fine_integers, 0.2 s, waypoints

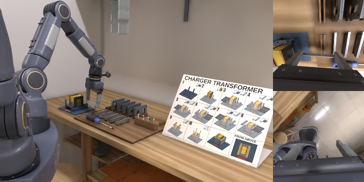R 346 -279 481, 0 0 -100, 0 -100 0, 110. L 322 513 77, -10 6 -99, 46 -88 -10, 96. Base. Camera 260 -889 493, 20 95 -25, 98 -20 3
34646,-27912,48115,-31412,0,27,11000,32234,51293,7667,-29653,-7353,1248,9573,0,0,0

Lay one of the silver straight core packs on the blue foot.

34650,-27920,48109,-31409,0,11,11000,31715,51424,7575,-30417,-3185,3198,9171,0,3,3
